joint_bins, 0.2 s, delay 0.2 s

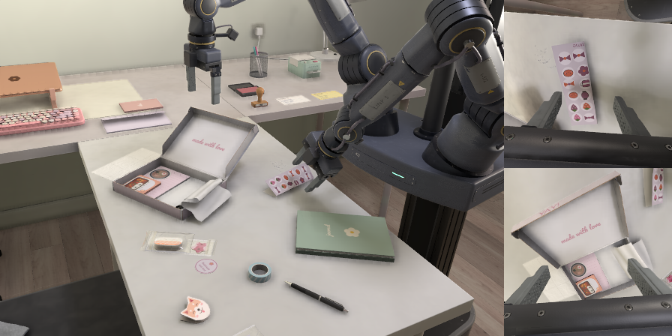R joints 8 28 -1 78 -20 73 -3, 514 -341 235, 0 0 -100, 0 100 0, 110. L joints -13 53 17 117 -29 3 44, 359 -98 55, 4 -56 -83, 15 82 -55, 73. Torso joints 463. Camera 1100 658 628, -53 -70 -47, -81 59 3

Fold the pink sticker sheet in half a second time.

128 128 128 128 128 128 128 255 124 131 140 114 108 164 113 254 128
